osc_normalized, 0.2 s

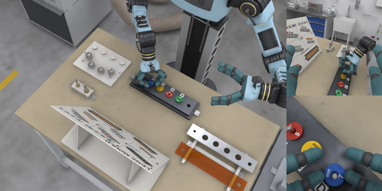R 413 31 39, 39 43 -82, 74 -67 0, 26, tips 19 -21 109, 19 21 109, -19 22 109, -19 -22 109. L 405 297 319, 35 -93 -13, -92 -36 14, 112, tips 19 66 131, 19 -66 131, -19 -66 131, -19 66 131. Base. Camera 992 407 1201, -39 -29 -87, -60 80 1

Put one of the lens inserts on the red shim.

[0.005, -0.022, 0.053, 0.000, 0.000, 0.000, 0.42, 0.000, -0.030, 0.012, 0.000, 0.029, 0.012, 0.000, 0.029, 0.012, 0.000, -0.031, 0.013, 0.000, 0.000, 0.000, 0.000, 0.000, 0.000, -1.00, 0.000, 0.000, 0.000, 0.000, 0.000, 0.000, 0.000, 0.000, 0.000, 0.000, 0.000, 0.000, 0.000, 0.000, 0.000]
